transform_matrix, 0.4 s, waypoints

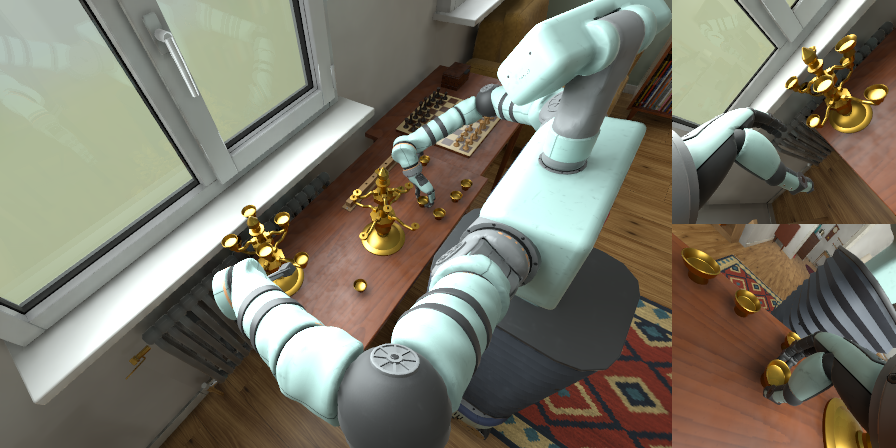R 366 -188 27, 0 0 -100, -97 25 0, 31, tips 13 17 105, 20 60 105, 5 61 105. L 414 475 314, 0 -1 -100, -100 0 0, 70, tips 12 2 105, 20 -80 105, 5 -80 105. Base. Camera 37 536 909, 46 -41 -79, -76 -64 -11
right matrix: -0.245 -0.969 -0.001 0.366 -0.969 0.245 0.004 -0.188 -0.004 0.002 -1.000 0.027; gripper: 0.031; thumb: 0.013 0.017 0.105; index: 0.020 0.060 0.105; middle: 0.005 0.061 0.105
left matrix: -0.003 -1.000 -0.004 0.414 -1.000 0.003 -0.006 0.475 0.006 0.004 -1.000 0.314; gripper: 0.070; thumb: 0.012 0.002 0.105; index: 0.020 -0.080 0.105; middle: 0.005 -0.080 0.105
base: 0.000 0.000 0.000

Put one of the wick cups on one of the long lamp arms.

right matrix: -0.238 -0.971 -0.001 0.366 -0.971 0.238 0.003 -0.188 -0.002 0.001 -1.000 0.053; gripper: 0.016; thumb: 0.013 0.026 0.103; index: 0.019 0.055 0.105; middle: 0.005 0.056 0.104
left matrix: -0.004 -1.000 -0.005 0.414 -1.000 0.004 -0.006 0.475 0.006 0.005 -1.000 0.314; gripper: 0.071; thumb: 0.013 0.003 0.105; index: 0.020 -0.081 0.105; middle: 0.005 -0.081 0.105
